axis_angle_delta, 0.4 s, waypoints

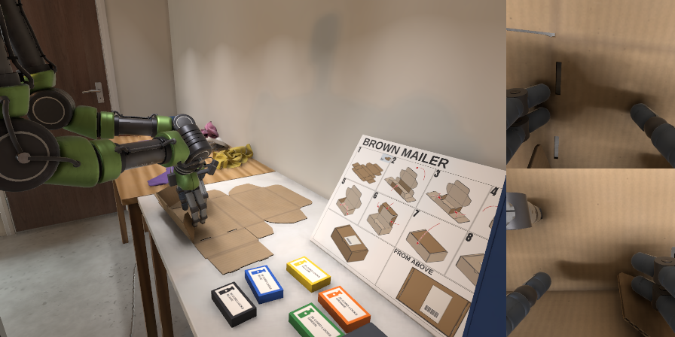R 420 -18 824, 10 8 -99, 3 -100 -8, 72, tips 0 -45 146, 12 44 146, -12 44 146. L 479 85 799, 2 0 -100, 1 -100 0, 72, tips 0 45 146, 12 -44 147, -12 -44 146. Base. Camera 139 -773 1222, 51 80 -32, 84 -54 -1

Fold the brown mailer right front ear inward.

right position: 0.3 -0.2 0.2; rotation: 0.29 0.54 -0.79 0.5; gripper: 7.0; thumb: 0.0 0.0 0.0; middle: 0.0 -0.3 0.0
left position: -0.2 0.1 -1.4; rotation: -0.36 -0.79 -0.49 0.2; gripper: 7.2; thumb: 0.0 0.1 0.1; index: 0.0 0.0 0.1; middle: 0.0 0.2 0.2
base: 0.0 0.0 0.0
